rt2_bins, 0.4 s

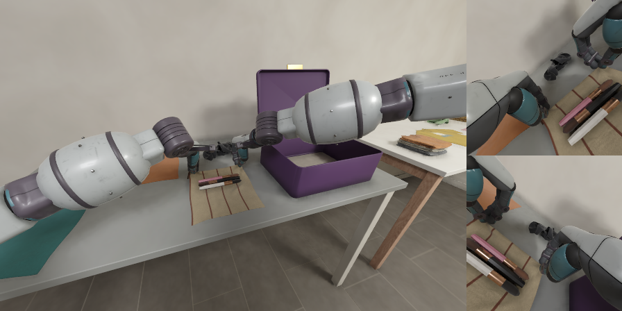R 867 -224 850, 19 0 -98, 97 17 18, 0, tips 22 53 150, 30 70 153, 7 67 152. L 864 -32 852, 18 0 -98, -97 18 -18, 0, tips 20 -55 150, 30 -67 154, 5 -66 152. Base. Head -16 28. Camera 278 -26 1213, 85 -24 -47, -28 -96 0

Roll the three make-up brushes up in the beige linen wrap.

0 143 128 125 129 160 128 255 128 128 128 128 128 128 128 128 128 142 128 124 128 161 128 255 128 128 128 128 128 128 128 128 128 128 128 128 128 128
